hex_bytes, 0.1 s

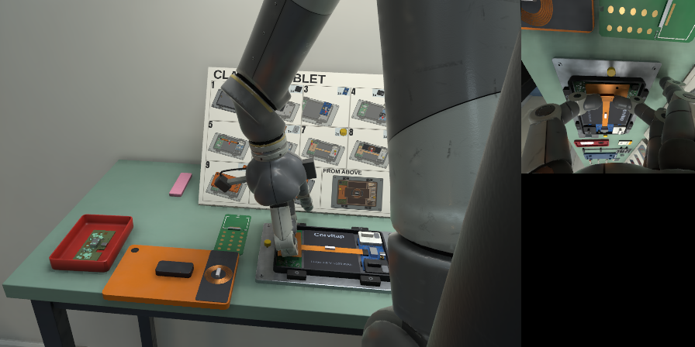R 65 443 609, 25 97 2, 9 -4 100, 16, tips 0 -22 158, 30 95 176, 0 18 160, -30 105 172. Base. Camera 476, 1 46 89, 100 -2 0

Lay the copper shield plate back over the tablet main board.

80C800826800800800FDF800800800800800800800800800800800800800800800
